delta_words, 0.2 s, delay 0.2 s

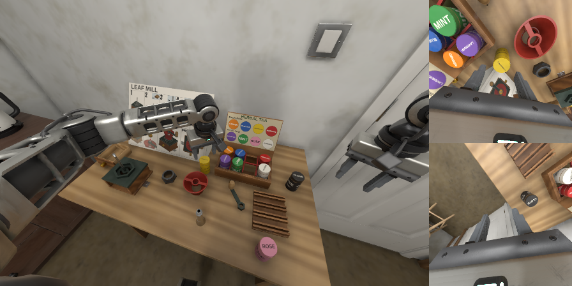R 363 324 207, 0 100 0, -75 0 66, 49. L -37 401 373, -6 99 13, -93 -1 -38, 62. Base. Head 9 43. Camera 515, 0 68 73, 100 0 0

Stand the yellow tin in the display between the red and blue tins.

R right 65 down 13 near 44 ccw 4 L left 1 down 3 tipaway 0 B500500500 E501500
